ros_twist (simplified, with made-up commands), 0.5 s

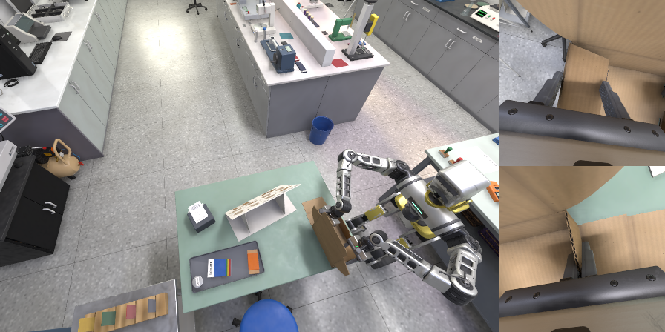R 548 -128 18, 41 0 -91, -2 -100 -1, 3. L 533 75 77, 53 4 -85, -4 -100 -6, 62. Base. Camera 1051 133 1241, -17 -53 -83, -95 32 -1

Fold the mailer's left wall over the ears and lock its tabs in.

right_twist: {linear: {x: 0.000, y: 0.000, z: 0.000}, angular: {x: 0.00, y: 0.00, z: 0.00}}
right_gripper: {position: 0.000}
left_twist: {linear: {x: -0.002, y: 0.007, z: 0.008}, angular: {x: -0.22, y: 0.11, z: 0.02}}
left_gripper: {position: 0.059}
cmd_vel: {linear: {x: 0.000, y: 0.000}, angular: {z: 0.000}}
